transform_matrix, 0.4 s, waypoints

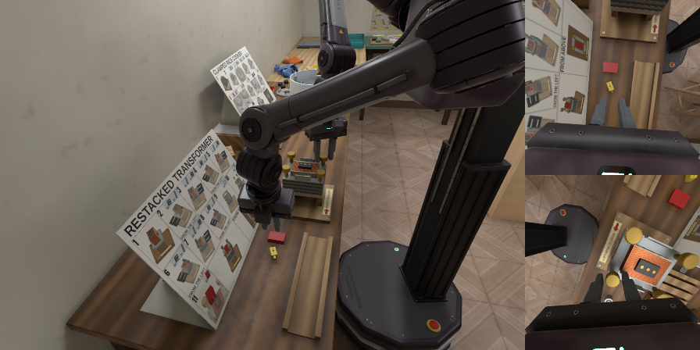R 351 9 154, 0 0 -100, 98 22 0, 33. L 519 278 142, -7 -25 -96, -96 27 0, 20. Base. Camera 514 775 629, 3 -82 -57, -100 0 -6
right matrix: -0.216 0.976 0.003 0.351 0.976 0.216 -0.003 0.009 -0.003 0.003 -1.000 0.154; gripper: 0.033
left matrix: -0.260 -0.963 -0.072 0.519 -0.929 0.270 -0.253 0.278 0.263 0.001 -0.965 0.142; gripper: 0.020
base: 0.000 0.000 0.000

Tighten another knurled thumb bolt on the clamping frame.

right matrix: -0.885 0.466 0.003 0.351 0.466 0.885 -0.002 0.009 -0.004 0.000 -1.000 0.154
left matrix: -0.260 -0.963 -0.072 0.520 -0.930 0.270 -0.251 0.278 0.261 0.001 -0.965 0.142
